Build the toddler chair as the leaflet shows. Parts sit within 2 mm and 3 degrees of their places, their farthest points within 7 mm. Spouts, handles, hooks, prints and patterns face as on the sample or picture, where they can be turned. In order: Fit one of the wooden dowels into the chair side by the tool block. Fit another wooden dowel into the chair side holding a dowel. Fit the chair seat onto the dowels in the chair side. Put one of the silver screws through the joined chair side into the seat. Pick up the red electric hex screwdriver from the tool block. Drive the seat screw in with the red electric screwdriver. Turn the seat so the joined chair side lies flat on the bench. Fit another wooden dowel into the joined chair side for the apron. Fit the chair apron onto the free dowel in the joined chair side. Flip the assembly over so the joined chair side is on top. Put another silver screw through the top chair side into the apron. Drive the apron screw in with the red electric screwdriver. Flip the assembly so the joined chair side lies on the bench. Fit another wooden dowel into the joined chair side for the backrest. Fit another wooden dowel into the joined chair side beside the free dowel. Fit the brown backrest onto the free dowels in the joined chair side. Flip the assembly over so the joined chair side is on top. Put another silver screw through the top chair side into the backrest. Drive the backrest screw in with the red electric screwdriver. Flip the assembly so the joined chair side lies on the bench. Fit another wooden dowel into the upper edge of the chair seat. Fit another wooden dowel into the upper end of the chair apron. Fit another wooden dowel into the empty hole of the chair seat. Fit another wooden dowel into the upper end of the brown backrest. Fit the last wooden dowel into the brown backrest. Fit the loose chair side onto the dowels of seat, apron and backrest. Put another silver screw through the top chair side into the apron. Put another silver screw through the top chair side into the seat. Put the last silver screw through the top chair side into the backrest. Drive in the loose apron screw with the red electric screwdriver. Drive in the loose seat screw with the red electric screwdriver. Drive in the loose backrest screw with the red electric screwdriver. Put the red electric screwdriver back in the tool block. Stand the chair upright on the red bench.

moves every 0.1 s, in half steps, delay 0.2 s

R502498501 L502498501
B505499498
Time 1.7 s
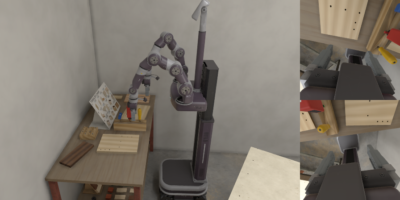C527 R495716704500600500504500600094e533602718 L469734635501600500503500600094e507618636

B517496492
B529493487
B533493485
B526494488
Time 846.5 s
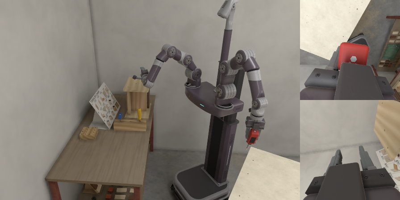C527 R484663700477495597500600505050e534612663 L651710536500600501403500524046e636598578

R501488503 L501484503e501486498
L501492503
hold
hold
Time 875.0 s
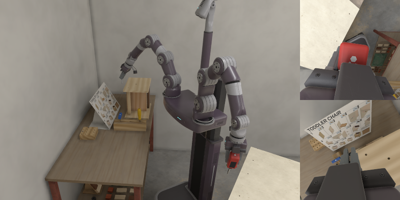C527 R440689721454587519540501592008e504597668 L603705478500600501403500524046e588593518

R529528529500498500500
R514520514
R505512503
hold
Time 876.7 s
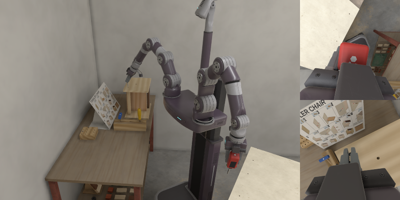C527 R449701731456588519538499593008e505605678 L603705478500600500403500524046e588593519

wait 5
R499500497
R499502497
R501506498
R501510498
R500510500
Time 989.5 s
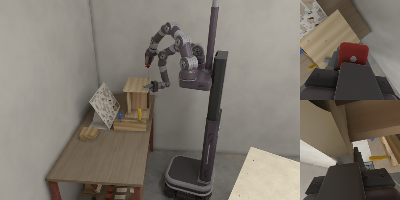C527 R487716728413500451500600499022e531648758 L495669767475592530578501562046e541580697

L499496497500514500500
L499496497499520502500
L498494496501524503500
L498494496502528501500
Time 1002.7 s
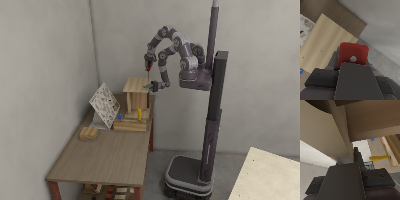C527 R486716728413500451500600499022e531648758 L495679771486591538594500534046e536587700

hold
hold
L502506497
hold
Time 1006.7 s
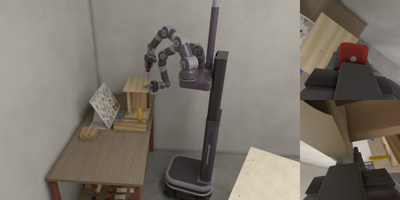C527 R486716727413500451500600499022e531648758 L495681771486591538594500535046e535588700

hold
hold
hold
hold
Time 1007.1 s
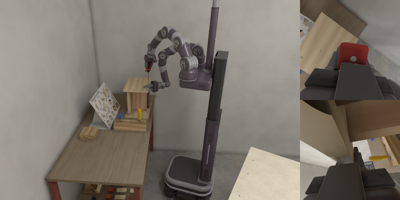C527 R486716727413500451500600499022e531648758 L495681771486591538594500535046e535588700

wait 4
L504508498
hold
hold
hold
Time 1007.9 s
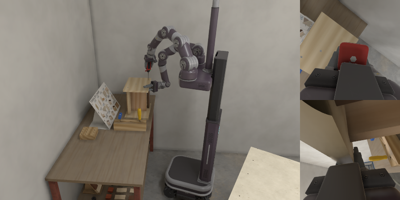C527 R486716727413500451500600499022e531648758 L495681771486591538593500535046e535588700

L504510498
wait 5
L504508498
L504504498
L504496498
L504486498
L504468498
L505450496
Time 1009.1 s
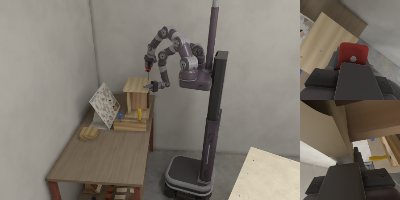C527 R486716727413500451500600499022e531648758 L495681771486591538594500535046e535588700

L503436495
L502434497
L502462497
L501474498
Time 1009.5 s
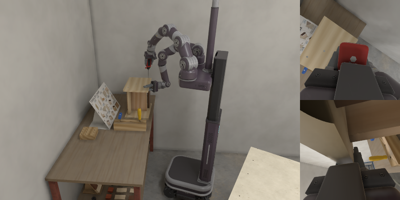C527 R487716728413500451500600499022e531648758 L495673770486592538595501531046e537584698

hold
hold
L502496497
hold
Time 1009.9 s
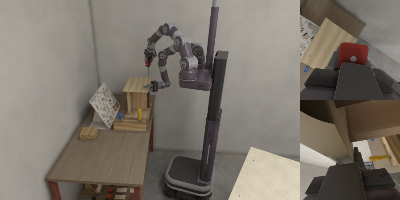C527 R487716728413500451500600499022e531648758 L495669771486592538595501531046e537582697

R501496498502498501524
hold
R502498497
hold
hold
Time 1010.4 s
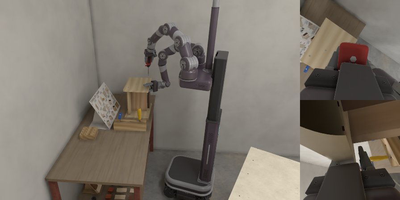C527 R486715728413499451500600499046e531648759 L495669770486592538595501531046e537582697

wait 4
R503498495
R503498492
hold
hold
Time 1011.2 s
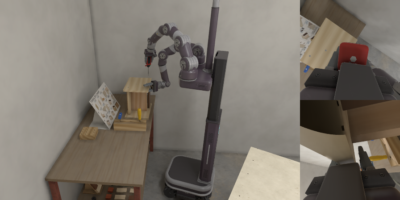C527 R487716727413500450500600500046e531648759 L495669770486592538595501531046e537582697

hold
L503494492500498500500
L502492487501492498500
L492490468502480497500
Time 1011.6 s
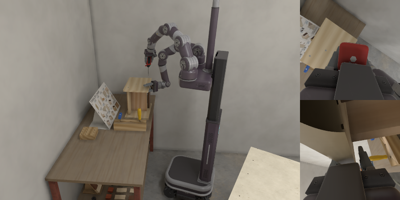C527 R487716727413500450500600500046e531648758 L495669770486592538595501532046e537582697

R504498498 L480488446502468497500
R509498501 L464488424503456495500
R519498508 L450488409503446492500
R537498517 L443488402504444493500
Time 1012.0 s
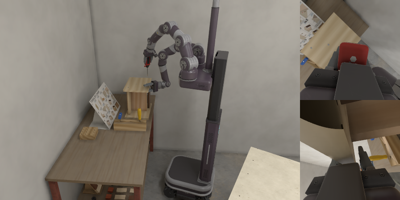C527 R487716727413500450500600500046e531648758 L492667762481591536587499549046e538579693

R550498526 L439488400505448496500
R564496533 L441490401504454498500
R574492537502500501500 L442488399503462499500
R571480538 L445488399500468500500
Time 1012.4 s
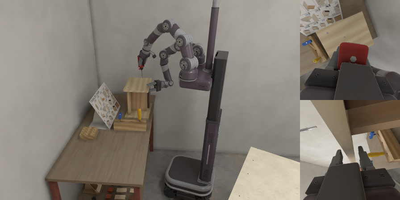C527 R496715732413500450500600500046e534648765 L479665741472591530561492579046e536574684

R564468538500498500500 L446490397500472500500
R549460549 L447494395501472503500
R536458565500496500500 L450502397499472504500
R522464582 L460518404498472503500
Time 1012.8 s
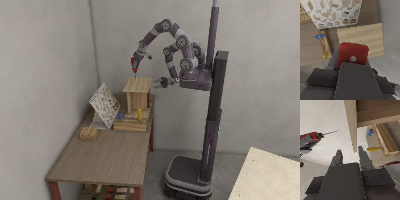C527 R510711741413501450500600500046e544646781 L466664720466591524541491591046e534571674

R512470597500496500500 L470536411497470501500
R510478605500496500500 L480560417494468501500
R505482609502496501500 L489576423493468500500
R500486605 L498584424493470500500
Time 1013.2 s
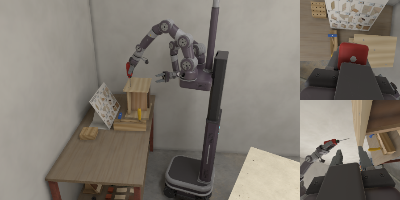C527 R514703760414500448500600500046e558637797 L458670699461591515520492598046e530572668

R492492598500496500500 L503588427491472499500
R477504585 L507592435491474499500
R460518572 L509594443492478497500
R438534550500500500500 L510600459496486499500
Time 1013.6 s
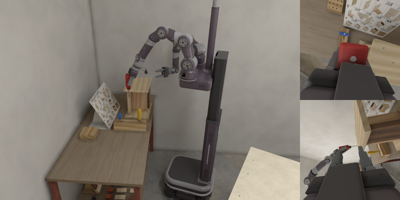C527 R513702782416500446500600500046e567634805 L457690684460591501498498600046e524582667

R424546531 L510604471497492501500
R426546513 L511604481498494499500
R437542504 L512602486
R456530497 L511586491
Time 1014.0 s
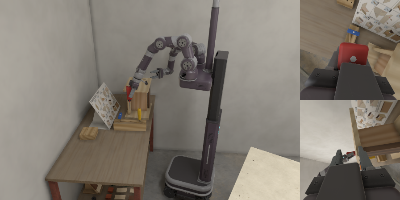C527 R502709792417500444500600500046e563645804 L458709677460592494488501599046e520600666

R473518494 L509566494
R489508495 L506542494
R498502496500500500500 L505522496
L503506499
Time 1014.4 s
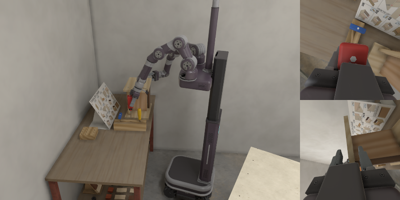C527 R491717792417500445500600500046e558655799 L460730675461592493486502599046e519618666

L503500499
hold
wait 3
L500498500
hold
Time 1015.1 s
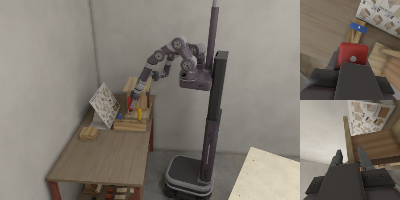C527 R490717792417500444500600500046e558656799 L460732675461592493487502599046e519621666

hold
hold
L502498501
L499502502
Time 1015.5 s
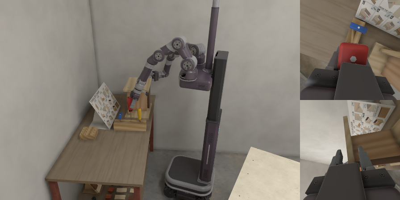C527 R490717792417500444500600500046e558656799 L460732675461592493487502599046e519621666

L497506505
L494508506
L492510504
L493510503
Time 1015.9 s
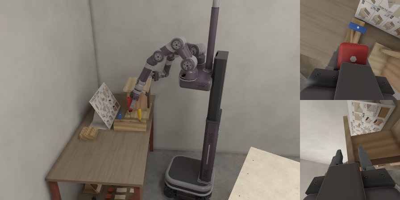C527 R490717792417500445500600500046e558656799 L459734676461592493487502599046e518623667

L496510502
L500510500
L499508497
L502508497
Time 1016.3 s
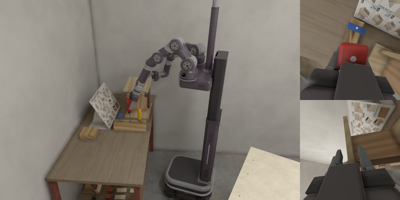C527 R490717792417500445500600500046e558656799 L457737677461592493487502599046e517626668

L501504498
L503502499
hold
hold
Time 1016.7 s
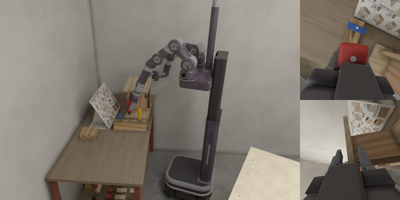C527 R490717792417500445500600500046e558656799 L457739677461592493487502599046e516628668

hold
L502502497499502502500
L502510497499508502500
L502520497500514500500
L502528497502518501500
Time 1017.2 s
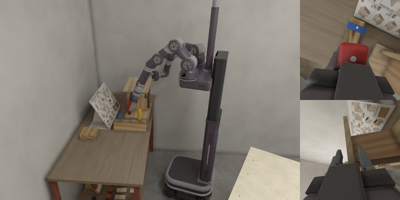C527 R490717792417500444500600500046e558656799 L457740677461592493487502599046e517629668

L501534498502520501500
L502534497500520500500
L502528497500514500500
L504520498501508503500
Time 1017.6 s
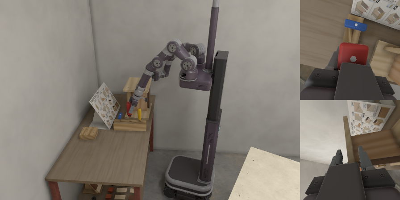C527 R490717792417500445500600500046e558656799 L457747677460592498500502600046e516635666

L503510499
L503502499
L501498498
hold
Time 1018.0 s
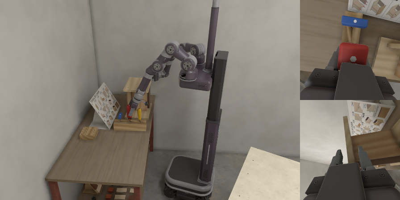C527 R490717792417500445500600500046e558656799 L457752677460591501508502600046e517640665

hold
L501500498500500500534
hold
hold
